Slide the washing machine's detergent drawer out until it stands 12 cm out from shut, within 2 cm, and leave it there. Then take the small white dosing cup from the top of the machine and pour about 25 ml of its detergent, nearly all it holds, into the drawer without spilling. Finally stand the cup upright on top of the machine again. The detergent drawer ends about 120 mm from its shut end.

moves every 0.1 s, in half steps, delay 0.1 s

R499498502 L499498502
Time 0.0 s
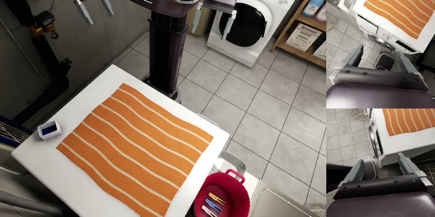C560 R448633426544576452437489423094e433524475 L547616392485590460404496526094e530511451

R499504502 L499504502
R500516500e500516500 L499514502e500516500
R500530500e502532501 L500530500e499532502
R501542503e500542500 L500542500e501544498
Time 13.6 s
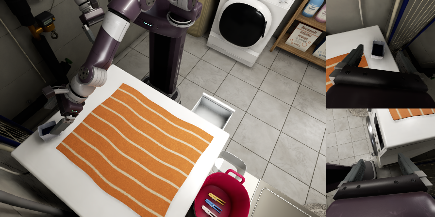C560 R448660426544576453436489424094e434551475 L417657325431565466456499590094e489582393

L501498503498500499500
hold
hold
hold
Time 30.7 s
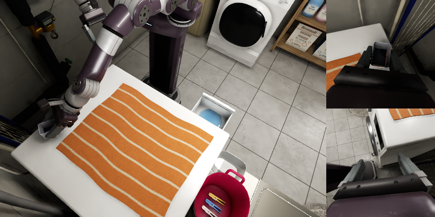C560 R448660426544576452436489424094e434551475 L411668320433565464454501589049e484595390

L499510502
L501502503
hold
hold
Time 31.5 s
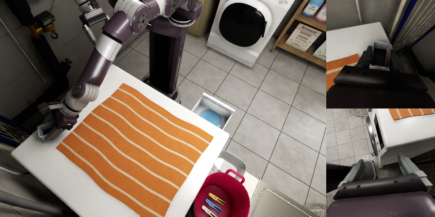C560 R448660426544576453436489424094e434551475 L410671320432565465454500589049e483598389

L502500501500500500526
hold
hold
hold
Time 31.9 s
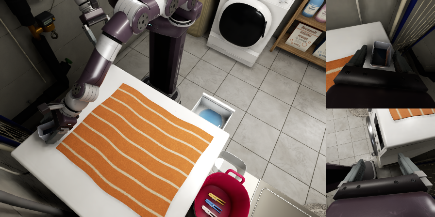C560 R448660426544576453436489424094e434551475 L410671320432565465454500589075e483599389

L506492506
L515480511
L526466515
L538454522
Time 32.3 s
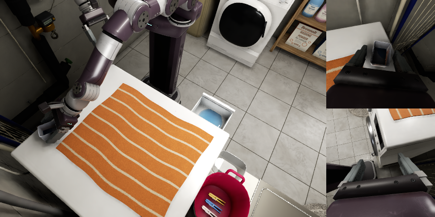C560 R448660426544576453437489423094e434551475 L411670320432565465454500589075e484596389

L548446530
L556448539500500500500
L559454543
L553462540
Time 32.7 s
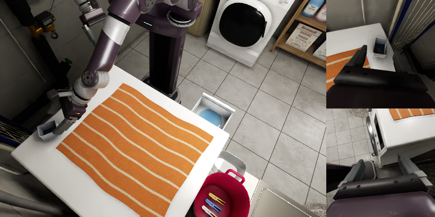C560 R448660426544576453437489423094e434551475 L420659326432564464453500588075e490580393

L546472536
L536480530
L527484522
L514492512
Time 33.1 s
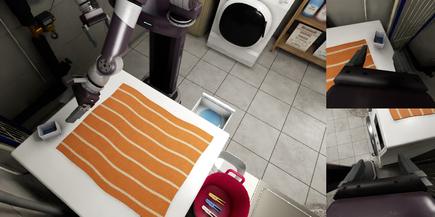C560 R448660426544576453437489423094e434551475 L430653333432564464453500588075e496569398

hold
hold
hold
hold
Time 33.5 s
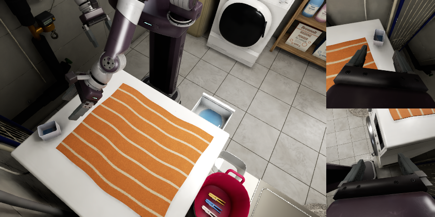C560 R448660426544576453437489423094e434551475 L432652334432564465454500589075e497568399

hold
L502496504
hold
L502498504
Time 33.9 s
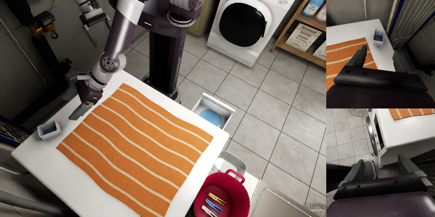C560 R448660426544576453437489423094e434551475 L432652334432564465454500589075e497568399

hold
hold
hold
hold
